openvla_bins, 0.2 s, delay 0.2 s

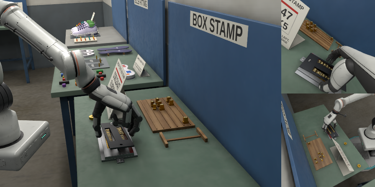R -90 134 1114, -2 93 37, 97 -7 23, 94, tips 21 9 177, 34 124 178, 9 125 178, -14 58 93, -30 55 85. Base. Camera 563, -4 -94 -35

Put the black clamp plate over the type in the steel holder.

129 129 129 124 126 130 176 128 128 128 128 128 128 128 128 128 128 128 128 128 128 128 128 128 128
